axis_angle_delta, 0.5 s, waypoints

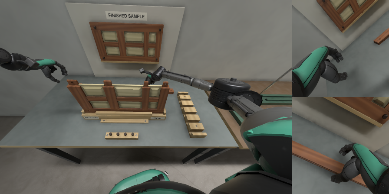R 682 -231 829, 8 25 -96, 95 -31 0, 79, tips 15 -1 125, 23 94 126, 6 94 126, -10 40 66, -21 39 60. L 699 276 995, 17 -9 -98, -87 45 -19, 42, tips 15 -19 125, 24 -75 125, 6 -76 126, -10 -40 66, -22 -39 60. Base. Head -18 41. Camera 122 -26 1324, 65 -23 -72, -31 -95 3

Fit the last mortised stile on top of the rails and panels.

right position: 0.1 -0.1 -2.9; rotation: -0.34 -0.94 -0.02 0.5; gripper: 5.6; thumb: 0.0 1.3 0.0; index: 0.0 -1.1 0.0; middle: 0.1 -1.3 0.0; ring: 0.0 0.0 0.0; little: 0.0 0.0 0.0
left position: 0.0 0.0 0.0; gripper: 4.2; thumb: 0.0 0.0 0.0; index: 0.0 -0.1 0.1; middle: -0.1 0.0 0.0; little: 0.0 0.0 0.0
base: 0.0 0.0 0.0
